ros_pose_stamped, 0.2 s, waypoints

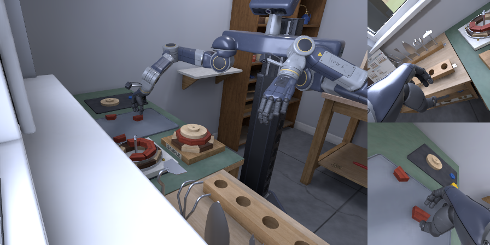R 405 -487 56, 0 0 -100, -22 -98 0, 38, tips 15 20 124, 24 74 126, 6 73 126, -10 41 66, -21 39 60. L 412 191 235, 0 0 -100, -100 0 0, 30, tips 15 -24 124, 24 -69 125, 7 -70 125, -10 -40 66, -22 -39 59. Base. Camera 1125 443 533, -69 -59 -42, -66 75 4
right_pose: {position: {x: 0.4046, y: -0.4872, z: 0.0563}, orientation: {x: -0.994, y: 0.109, z: -0.002, w: 0.001}}
right_gripper: {position: 0.0382}
right_thumb: {thumb_x: 0.0149, thumb_y: 0.0202, thumb_z: 0.1243}
right_index: {index_x: 0.0241, index_y: 0.0735, index_z: 0.1258}
right_middle: {middle_x: 0.0065, middle_y: 0.0734, middle_z: 0.1255}
right_ring: {ring_x: -0.0099, ring_y: 0.0406, ring_z: 0.0663}
right_little: {little_x: -0.0215, little_y: 0.0393, little_z: 0.0597}
left_pose: {position: {x: 0.4124, y: 0.1913, z: 0.2349}, orientation: {x: 0.706, y: -0.708, z: 0.000, w: 0.001}}
left_gripper: {position: 0.0302}
left_thumb: {thumb_x: 0.0149, thumb_y: -0.0244, thumb_z: 0.1245}
left_index: {index_x: 0.0240, index_y: -0.0695, index_z: 0.1251}
left_middle: {middle_x: 0.0068, middle_y: -0.0698, middle_z: 0.1252}
left_ring: {ring_x: -0.0099, ring_y: -0.0401, ring_z: 0.0662}
left_little: {little_x: -0.0216, little_y: -0.0391, little_z: 0.0593}
base: {forward: 0.0000, left: 0.0000, turn_left: 0.000}

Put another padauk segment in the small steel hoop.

right_pose: {position: {x: 0.4044, y: -0.4875, z: 0.0545}, orientation: {x: -0.994, y: 0.108, z: -0.002, w: 0.001}}
right_gripper: {position: 0.0384}
right_thumb: {thumb_x: 0.0150, thumb_y: 0.0200, thumb_z: 0.1243}
right_middle: {middle_x: 0.0065, middle_y: 0.0735, middle_z: 0.1255}
right_ring: {ring_x: -0.0099, ring_y: 0.0407, ring_z: 0.0659}
right_little: {little_x: -0.0208, little_y: 0.0394, little_z: 0.0592}
left_pose: {position: {x: 0.4124, y: 0.1911, z: 0.2348}, orientation: {x: 0.706, y: -0.708, z: 0.001, w: 0.001}}
left_gripper: {position: 0.0303}
left_thumb: {thumb_x: 0.0148, thumb_y: -0.0248, thumb_z: 0.1243}
left_index: {index_x: 0.0239, index_y: -0.0695, index_z: 0.1251}
left_ring: {ring_x: -0.0099, ring_y: -0.0403, ring_z: 0.0664}
left_little: {little_x: -0.0209, little_y: -0.0391, little_z: 0.0592}
